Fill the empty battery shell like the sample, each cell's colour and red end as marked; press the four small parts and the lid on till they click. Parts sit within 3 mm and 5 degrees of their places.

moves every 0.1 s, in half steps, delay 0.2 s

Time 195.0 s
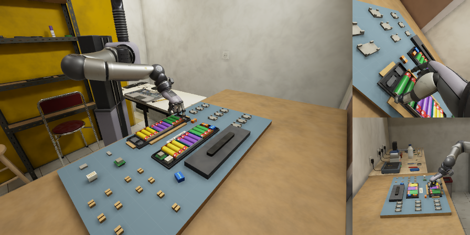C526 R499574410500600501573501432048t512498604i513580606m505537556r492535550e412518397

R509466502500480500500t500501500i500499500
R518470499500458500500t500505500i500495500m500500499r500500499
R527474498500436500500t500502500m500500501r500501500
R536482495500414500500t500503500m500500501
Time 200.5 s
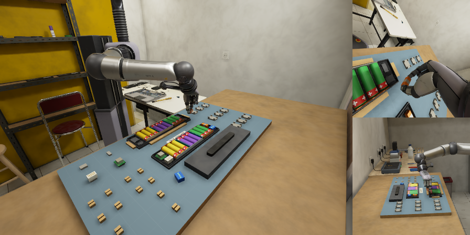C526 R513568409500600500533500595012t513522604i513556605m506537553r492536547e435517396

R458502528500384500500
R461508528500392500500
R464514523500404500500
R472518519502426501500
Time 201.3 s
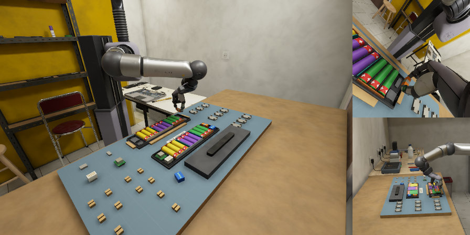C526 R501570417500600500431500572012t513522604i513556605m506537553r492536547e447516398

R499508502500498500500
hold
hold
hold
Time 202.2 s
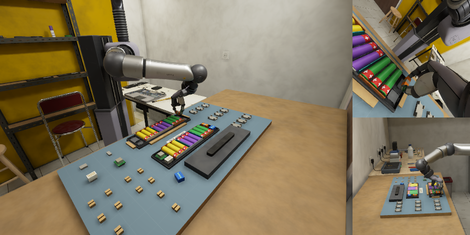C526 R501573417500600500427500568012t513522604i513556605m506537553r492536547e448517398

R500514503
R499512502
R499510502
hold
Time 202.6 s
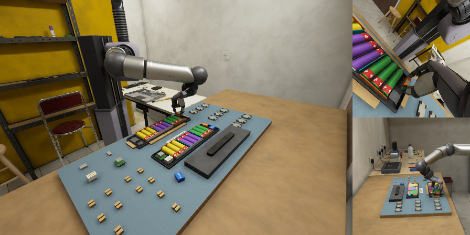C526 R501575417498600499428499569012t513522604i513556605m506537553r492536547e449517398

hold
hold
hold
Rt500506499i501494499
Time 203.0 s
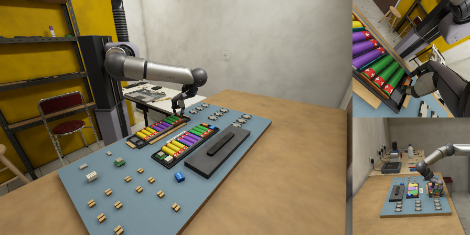C526 R501577417498600499428499569012t513522604i513556605m506537553r492536547e449517398

Rt499500500i500499500
Rt500499500i500502500
Rt500498500i500503500
Rt500497500i500504500
hold
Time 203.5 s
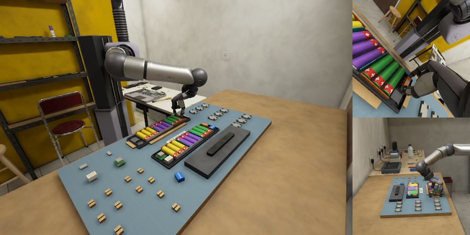C526 R501577417498600499428499569014t513521605i513557605m506537553r492536547e449517398

Ri499504500
Ri499505500
hold
Ri500505501
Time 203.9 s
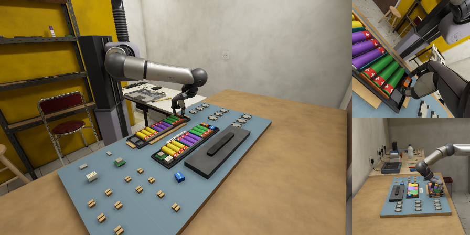C526 R501577417498600499428499569017t512518605i513558605m506537553r492536547e449517399

R499496502i500506501
R499488502
R498482503i499506501
R495480506i499506501
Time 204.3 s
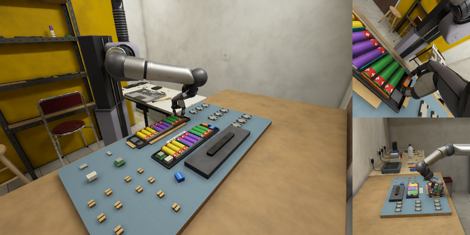C526 R501577417499600499428500569018t512518605i513559605m506537553r492536547e449517399

R490482513i500499500m500499504r500499503
R484486521501500498500m500499506r500499504
R479494527i500497499m500499506r500499504
R479500527502502497500m500500505r500499505
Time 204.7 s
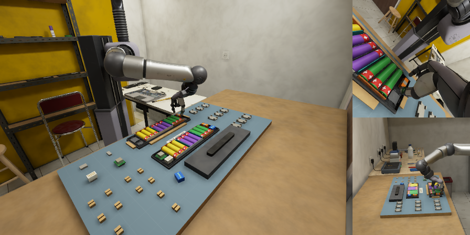C526 R500574418498600499428500569020t512518605i512564606m506537554r492536547e448517398

R483508522i500499500r500499504
R490514513r500499504
R495520506
R498520503m500500501
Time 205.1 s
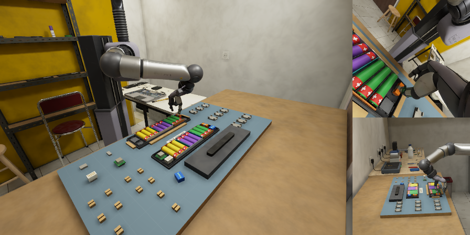C526 R497574421500600500428500569019t512518605i512562605m506536561r492534553e445517397

R499524502
R500526500
hold
R500524500
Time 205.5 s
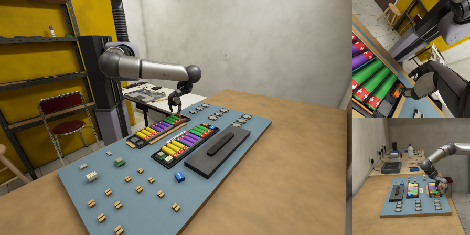C526 R497575422501600500428501570020t513516604i512561605m506536562r492533556e445517397

R498524499502498504500t499502500
hold
hold
R500522500t499503501
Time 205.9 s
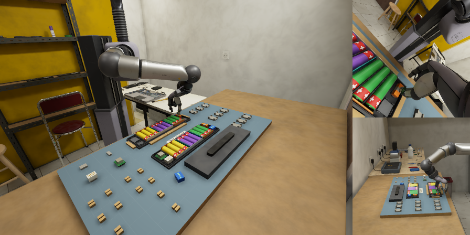C526 R497575422502600499428502570020t513517604i512561605m506536562r492533556e445517397

hold
R500512500
R500496500
R500482500
R499468502
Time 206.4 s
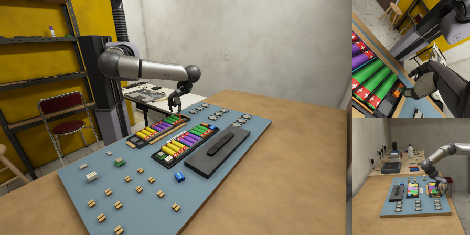C526 R497575422503600498428503569019t513517604i512561605m506536562r492533556e445517397

R499460502
R498460503t500499500
R499470502
hold
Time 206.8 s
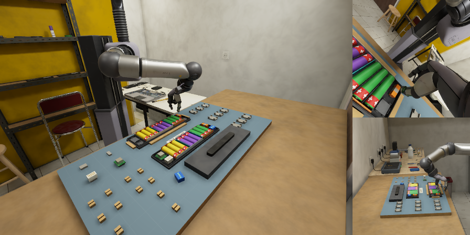C526 R497571422500600500428500569017t512519605i512561605m506536562r492533556e444517397

hold
hold
hold
B500499499
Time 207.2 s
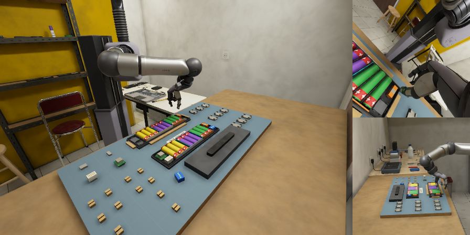C526 R497568422500600500428500569018t512518605i512561605m506536562r492533556e444516397

B500493491
B499481477
B497466460
B496454446
B495446435
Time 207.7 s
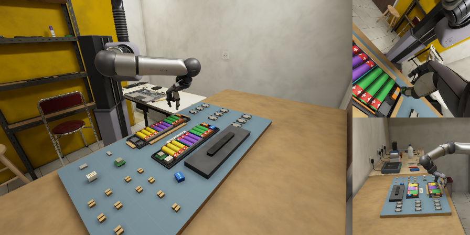C526 R494568417500600499430500571018t512518605i512561605m506536562r492533556e441516393

B495443430
B494443430
B495447435
B496454443
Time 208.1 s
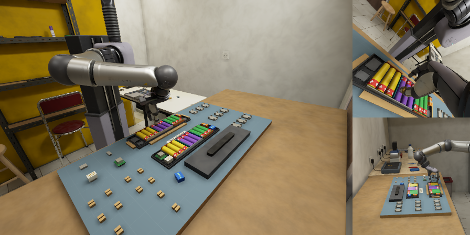C526 R473568382500600500443500582018t512518605i512561605m506536562r492533556e416516369

R501496506 B497464456
B498477472
B499491488
hold
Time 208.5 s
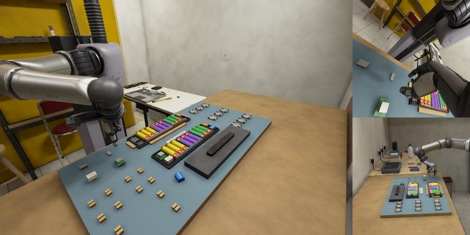C526 R447568354500600500458500591018t512518605i512561605m506536562r492533556e389516351

hold
hold
hold
hold
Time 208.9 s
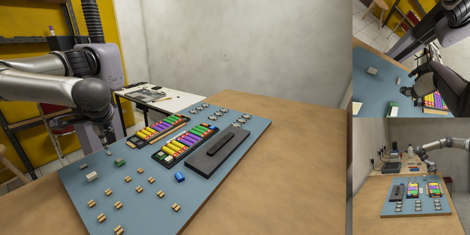C526 R444568352500600500460500592018t512518605i512561605m506536562r492533556e386516349

hold
hold
R497506458500476500500t500502500i500498500
R494512409500452500500t501507499i501494499m500500499r500500499
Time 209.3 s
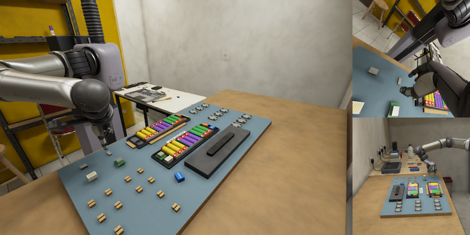C526 R444568351500600500460500592018t512518605i512561605m506536562r492533556e386516349

R491518371499432502500t500502500i500497500m499500500r500501500
R492518367499428502500t500504499i500496499
R492512400499444502500t500499500i500501500
Ri500501500
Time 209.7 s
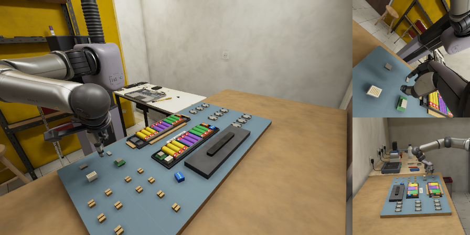C526 R443570341501600500443500582012t513522604i513557605m505536562r492534555e391515348

hold
Rr500499500
Rt500499500
hold
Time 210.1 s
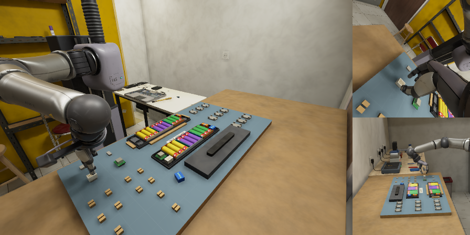C526 R442571328500600500426500567013t513522604i513558605m505536562r492534556e398515348

R500500503
R500510503
R499520502500502500500
R499528502
R499528502
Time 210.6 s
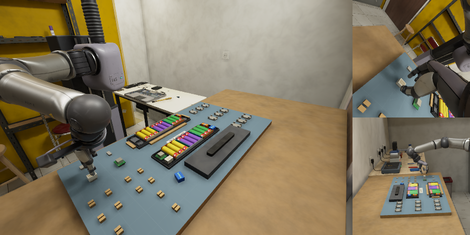C526 R442572328500600500425500566014t512521604i513558605m505536562r492533556e398515348

R500522503
R500516503
hold
hold
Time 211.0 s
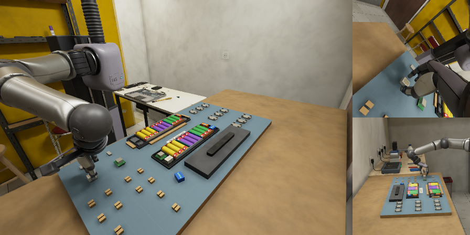C526 R442576328500600500426500567014t512521604i513558605m505536562r492533556e399516348

hold
Rt500504500i500497500
Rt500505500i500496500
hold
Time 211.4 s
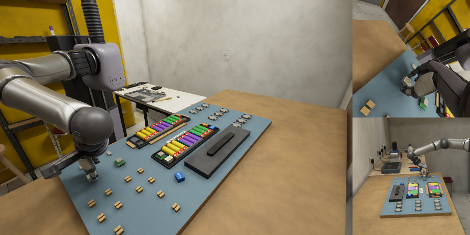C526 R442577328500600500426500567014t512521604i513558605m505536562r492533556e399516348

Rt500504500i500496500
Rt500504500i500496500
Rt500504500i500496500
Rt500500501
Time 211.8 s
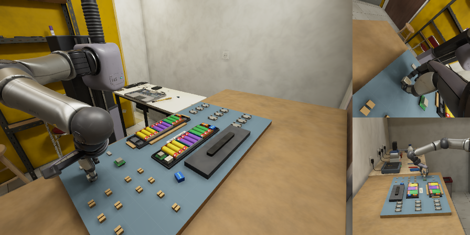C526 R442577328500600500426500567006t513526604i513554605m505536562r492533556e399516348

Rt500503499i500496499
Rt501508497i501492497m501500498r500500498
Rt501512495i501490496m501500497
Rt501511496i502491497r500500497
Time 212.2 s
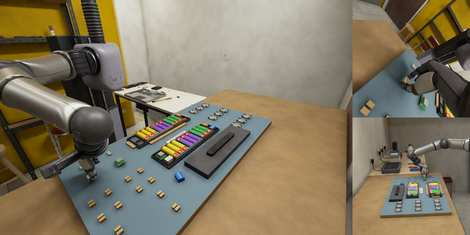C526 R442577328500600500426500567005t513527605i513552605m505536562r492533556e399516348

Rt501511497i502490497m500500497
Rr500500498
Rm500500497r500500498
hold
